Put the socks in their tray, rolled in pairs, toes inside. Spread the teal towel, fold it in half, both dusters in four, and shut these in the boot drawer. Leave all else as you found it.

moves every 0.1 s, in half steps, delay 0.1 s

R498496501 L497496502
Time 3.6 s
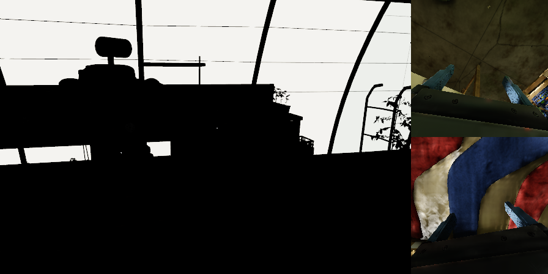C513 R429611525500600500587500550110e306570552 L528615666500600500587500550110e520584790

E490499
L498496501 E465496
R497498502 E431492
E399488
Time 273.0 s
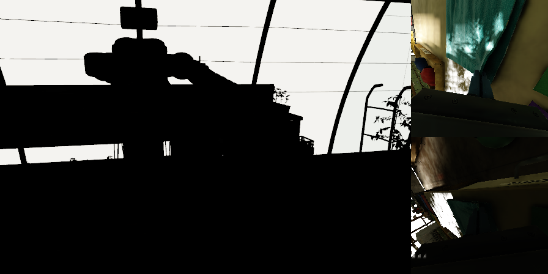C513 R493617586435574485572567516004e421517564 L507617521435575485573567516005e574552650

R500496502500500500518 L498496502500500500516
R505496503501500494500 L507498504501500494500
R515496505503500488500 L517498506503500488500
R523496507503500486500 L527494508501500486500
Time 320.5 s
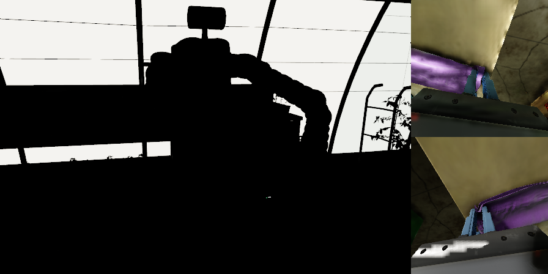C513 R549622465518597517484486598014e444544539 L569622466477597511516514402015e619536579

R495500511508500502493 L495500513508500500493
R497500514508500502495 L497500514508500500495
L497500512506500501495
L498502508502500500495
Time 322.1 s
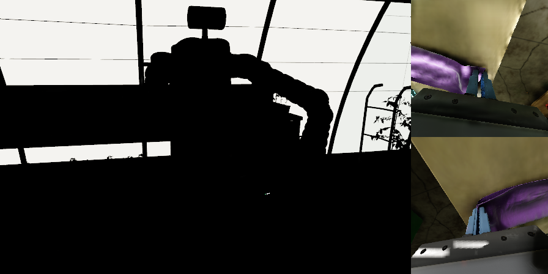C513 R549619468518597515484488598003e441543538 L568619469478597509516512402009e623535581

R495472513486500499500 L497470514488500499500
R496468516484500496500 L498470516484500496500
R496470518480500496500 L496470518479500495500
R494466525476500497500 L497466524476500497500
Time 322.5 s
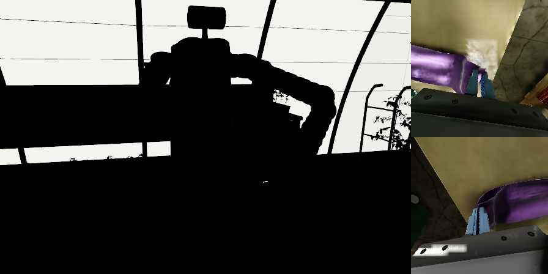C513 R548613470520598504484499599003e432540537 L568614472480598498516501401009e631531585

R493466531476498497500 L495464532478500497500
R492468537477498495500 L494466538478502497500
R493470541477500495500 L491470541476502497500
R491472547474500496500 L489472547474500496500
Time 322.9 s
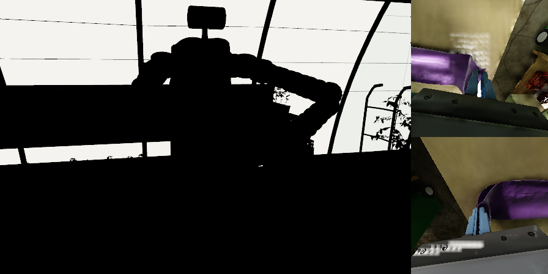C513 R547607477523596487484517597002e421538538 L567607478482597481515483403009e643528593

R490476553472500496500e464498504 L490476555472500496500e542496540
R488480561470500495500 L490480561470500495500
R487484565470500495500 L490484563470500495500
R489496569472500496500 L487494567472500496500
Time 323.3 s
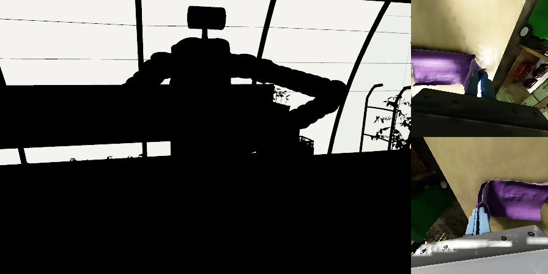C513 R545602488526591467485538591002e410537539 L565602489485591461515463408009e654527603

R487508565474500496500 L487506567474500496500
R488516561474500496500 L488516563475500494500
R489522557474500496500 L489522557475500494500
R490526553479500495500 L490526553478500497500
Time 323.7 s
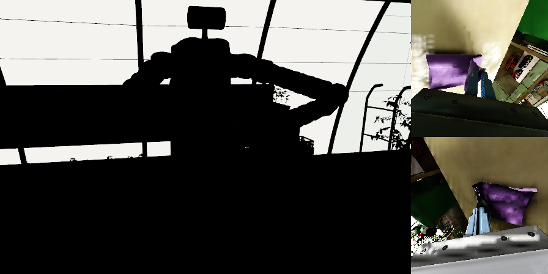C513 R543605503529581448487557581002e402544543 L562605504489581442513443419009e662533617

R489524547482500496500e493530515 L491526549484500498500e508534528
R491526541486500499500 L493526541486500497500
R492526535488500499500 L492526535486500497500
R495518523492500498500 L495516521
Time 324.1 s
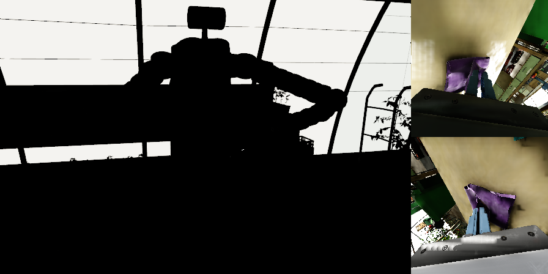C513 R542611512530574440488566574002e400550547 L561611513490574433512434426009e665541624

hold
hold
hold
L498498502
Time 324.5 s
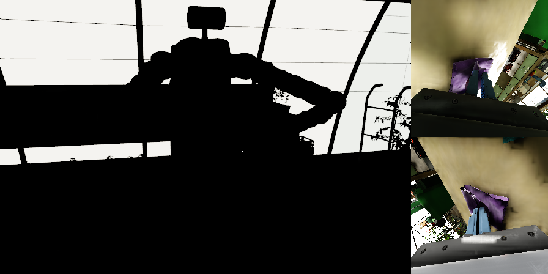C513 R541612513531573439488567573002e400551547 L561612514490573432512433426009e665541624

hold
hold
L498498502
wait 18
R495506515 L496504518
R493514529 L495508532
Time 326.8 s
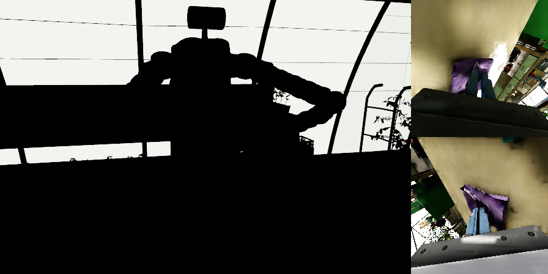C513 R541612513531573439488567573002e400551547 L561612514490573432512433426009e665542624

R494516534 L494508534
R496510528 L494504525
R498506520 L494502519
R497504512500500500528 L495502513500500500521
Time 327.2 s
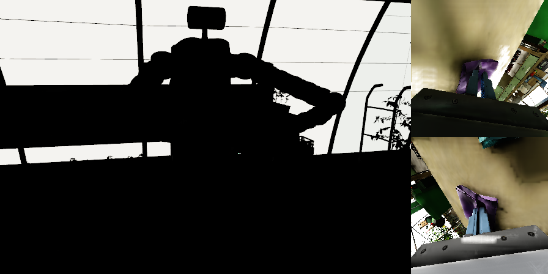C513 R541616520531573439488567573002e399555549 L560614521490573432512433426009e666544628

R497498505 L499498506
L499492504
R498494502 L498492502
hold
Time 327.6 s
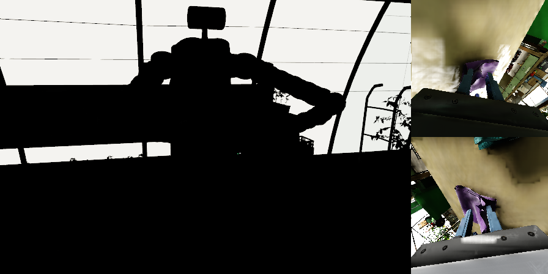C513 R541616520531573439488567574030e399555549 L560614521490573432512433426030e666544628

hold
hold
R495490511 L498488510502500500500
R493480521502500500500 L498478516504500501500
R493474523504500501500e502484492 L498472520504500499500
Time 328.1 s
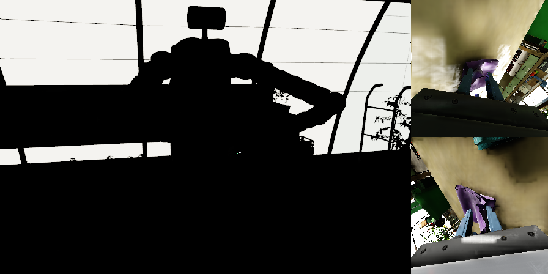C513 R540614522531573439488566574030e399554549 L560612523489574433512435425030e667542629

R494472517506502501500e502482490 L495474521504500499500
R485468513512510503500 L492474525504498499500
R476466507516520504500 L488474526505494497500e497486485
R465462502518524504500 L486472528505494495500e494486480
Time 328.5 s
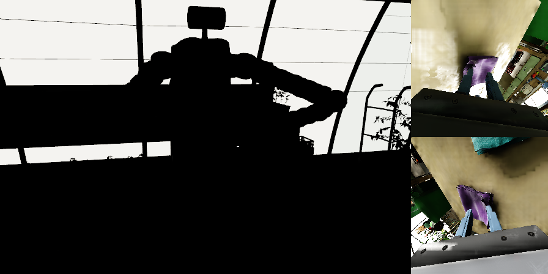C513 R538609525527577443491561578030e398552548 L559608527491576435513436424030e668540629

R457462501520524504500 L483472529507494495500
R451462499520526504500 L483478529507492495500
R451466497518526504500 L481484529505494495500
R454472494518528502500 L481490529505494497500
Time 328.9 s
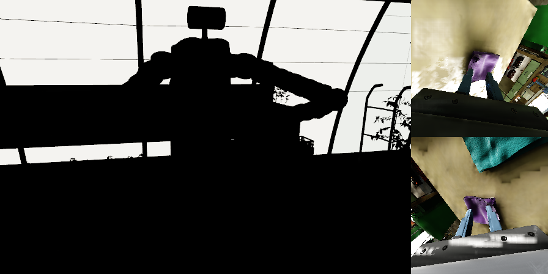C513 R529602524514585450504550587030e396548547 L556603533496579439515440422030e667538626

R461478493516530500503 L482494525503496497500
R465482492515532497500 L483498523503496497500
R463484490515532497503 L481498522505496497500
R464484486515532497500e489496502 L480498524505496497500
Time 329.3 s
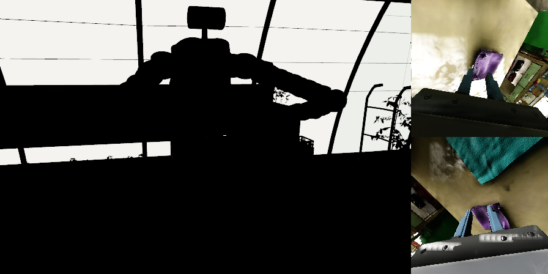C513 R520597522504592460527538589035e392548549 L552602538501581441516442420030e664540623

R465482484515532497500 L481496522503496497500
R467482482515530495500 L481496522503496495500
R468486480517532496503 L479498522503496495497
R468488476517532498500 L479498520503496497500
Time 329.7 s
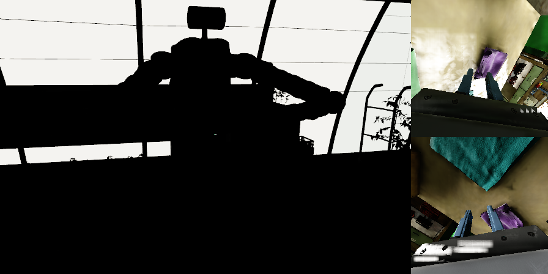C513 R513594518498596471548526583038e389547550 L548602543505582443516443419026e661542620

R471486475515530497500 L479498520505496497500
R472486471515532497500 L477496519505496497500
R470490471515532497503 L477496519503496497500
R470492469515532497500 L478498518503496497500e482506478
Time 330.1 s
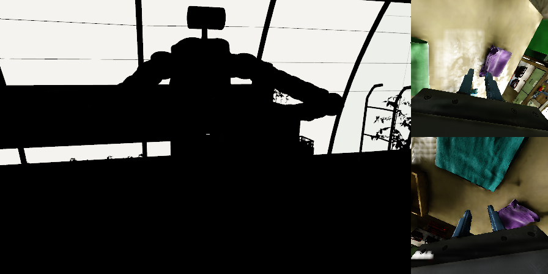C513 R507592512495598483567516573041e388548550 L544602546508584446518445418027e658544616

R473492467515532495500 L478498518503496497500e479504475
R475494466515532495500 L478498516505496497500
R477494466515530497500 L478498516505498497500
R486496478509518498500 L488498510
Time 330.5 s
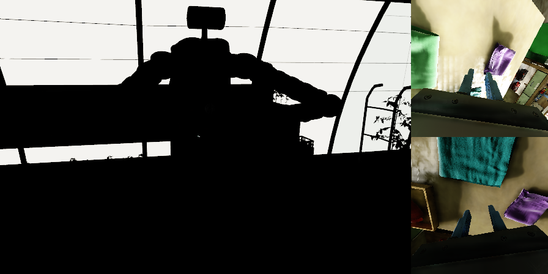C513 R502591505495600494581507558041e387548551 L540602549511585448519447417027e654545612

hold
hold
hold
hold
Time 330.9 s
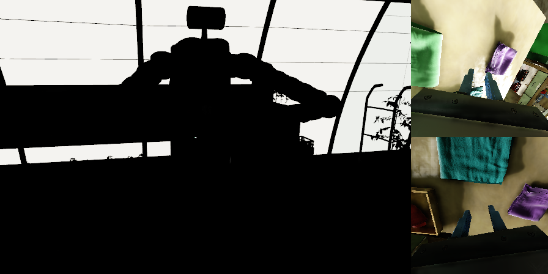C513 R501591503496600497584505554041e386549551 L539602550511585449518447417027e653545611

hold
R502496502
hold
R502496502
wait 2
B498499500
B490498500
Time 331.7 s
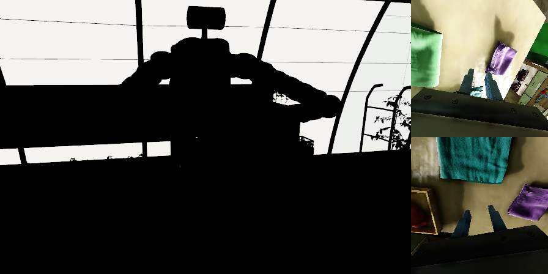C513 R501591503496600497584505554041e387549551 L539602550511585449518447417027e653545611

B478495500
B467493500
L496492509 B457491501
B448489500
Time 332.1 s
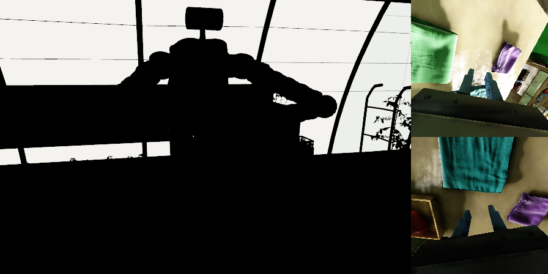C513 R497591512496600497584505554041e383549559 L534603559511585449518447417027e649545619

B441487500
B436486500
B435485501
B434485501
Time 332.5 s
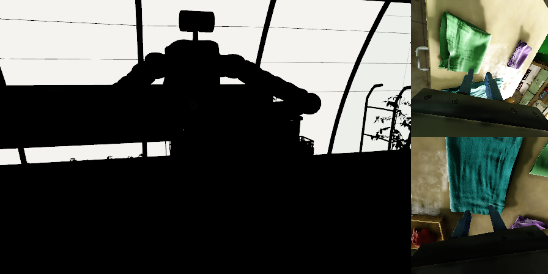C513 R486591536496600497584505554041e373549581 L523602583511585449518447417027e639545641

B437486501
B440487500
B447489500
B456491500
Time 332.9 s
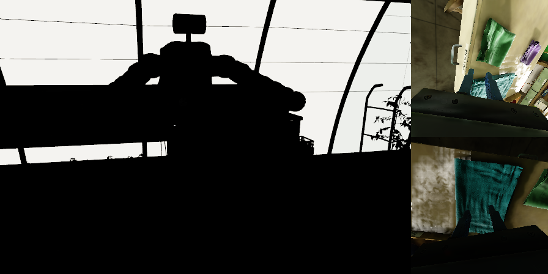C513 R474591563496600497584505554041e359549610 L511602610512585448518447417027e625545671

B465492500
B477495500
B488497500
hold
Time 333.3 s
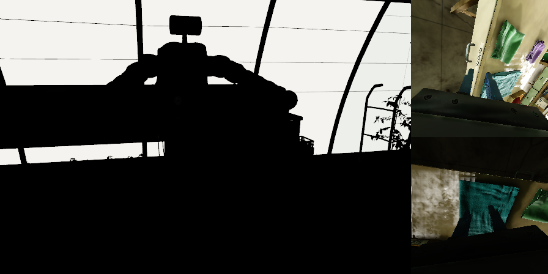C513 R469591572496600497584505554041e355549620 L506602619512585449519447417027e621545681

hold
hold
hold
hold
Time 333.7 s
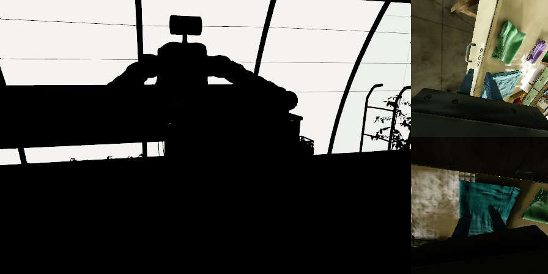C513 R469592572496600497584505554041e355549620 L507603619512585449519448417027e620545681

hold
hold
hold
L500536500498500500500
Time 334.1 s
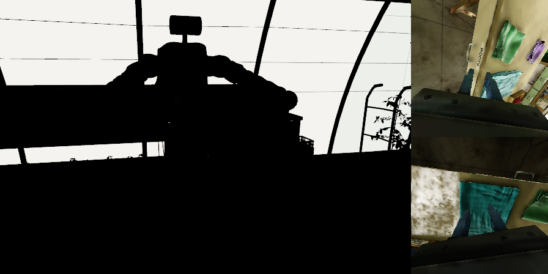C513 R469591572496600497584505554041e354549620 L506602619512585449519447417027e621545681

R500496502 L500572500
L498586500496500499500
L498580500e486536509
L498574500496500499500e487530505
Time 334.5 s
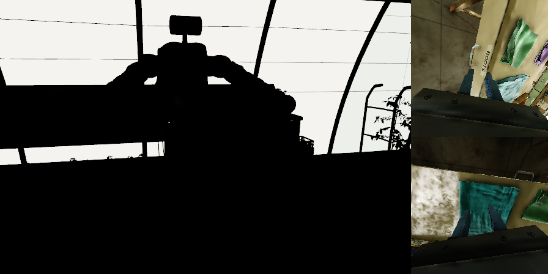C513 R469591572496600497584505554041e354549620 L506619619512584447518446418027e618553684

L501566496496500499497
L501562496496500499500
L502552492496500501500
L502546490
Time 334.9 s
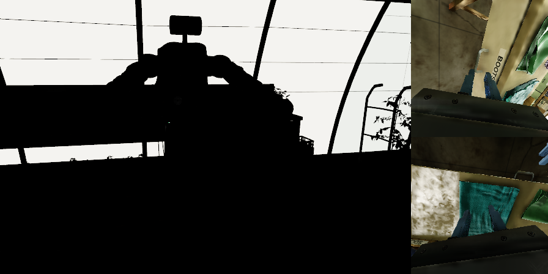C513 R469591572496600497584505554041e354549620 L506631617513582445518443420024e616558685

L503540486498500500500
L504538481e487510493
L505534477e488504489
L505528477
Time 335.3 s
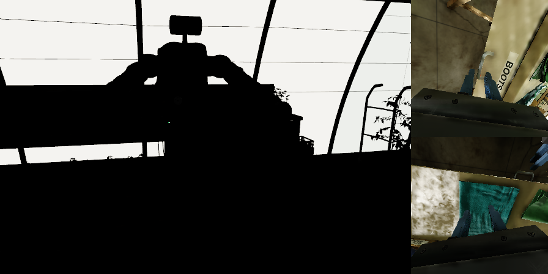C513 R469591572496600497584505554041e354549620 L507641614513582444518443420024e614562686

L505524479
L504520482
L503518486
L505518489
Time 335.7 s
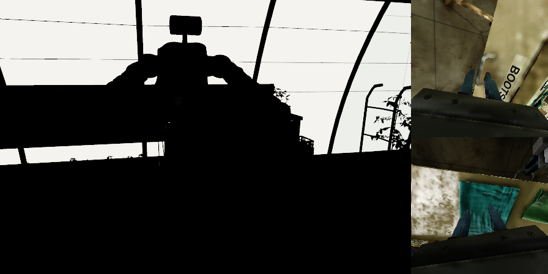C513 R469591572496600497584505554041e354549620 L508647608513582444518443420024e612563684

L503516488
L502512490
L502510492
L501504496
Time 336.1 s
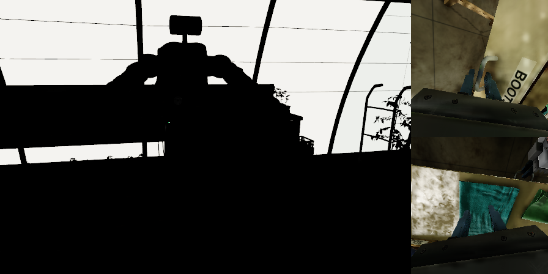C513 R469591572496600497584505554041e354549620 L509650606513582444518443420024e611564684

hold
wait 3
L500498502500500500494
hold
hold
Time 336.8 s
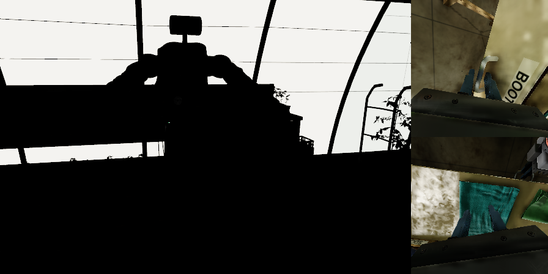C513 R469591572496600497584505554041e354549620 L509651606513582444518443420024e611565684

L502498502500500500494
hold
L500496502500500500496
L500496502
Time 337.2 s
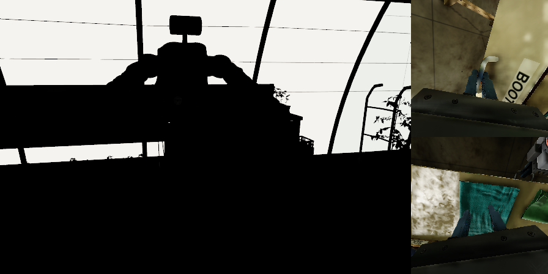C513 R469591572496600497584505554041e354549620 L509651606513582444518443420010e611565684

L499498504500500500497
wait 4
L499498506
L498498508
L497498514
L496498519
L495498523
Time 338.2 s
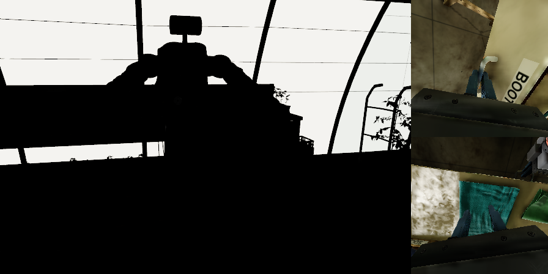C513 R469591572496600497584505554041e354549620 L509651606513582444519443420010e611565685

L494498525
L494498527
L493498531
L492498535e500502502
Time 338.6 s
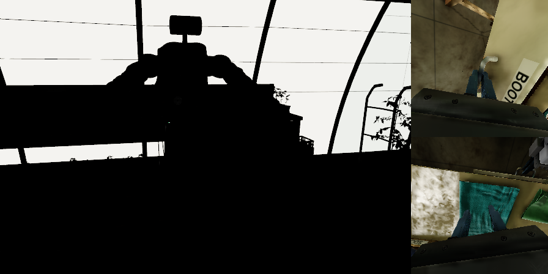C513 R469591572496600497584505554041e354549620 L508651610513582444519442420010e612566686

L491498541e502502502
L490498545
L488498551
L488498555
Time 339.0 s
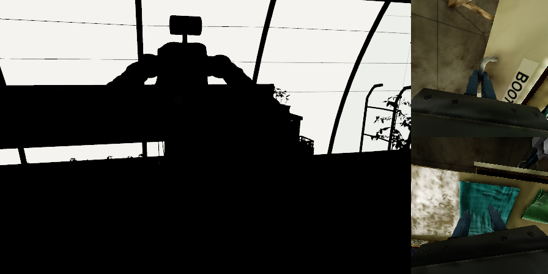C513 R469591572496600497584505554041e354549620 L507651616513582444519442421010e612567688

L487498558
L485498564e501510513
L484498568e499510512
L484498570e501514515
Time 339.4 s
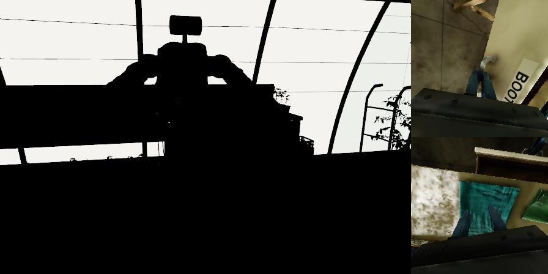C513 R469591572496600497584505554041e354549620 L504651627513582444519442421010e613570691

L483498574e500516516
L482498580e498518518
L481498576
L486498552
